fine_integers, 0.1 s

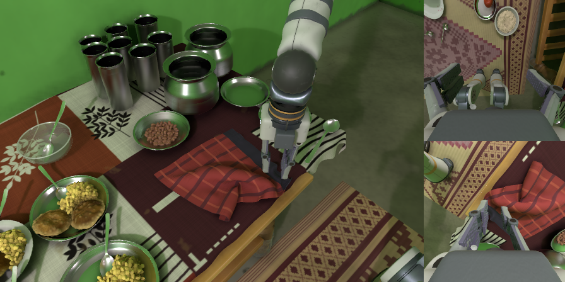R 197 -399 91, 0 0 -100, 72 -69 0, 26. L 337 -65 131, 0 0 -100, 0 -100 0, 120. Camera 553 -131 612, -40 -56 -72, -80 60 -2
19706,-39909,9073,-28910,-12287,13,2591,33699,-6502,13053,31414,6,-24,12000

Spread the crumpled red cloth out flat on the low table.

25231,-40277,10373,-29785,-9977,13,2591,33721,-6515,13046,31413,3,-26,12000
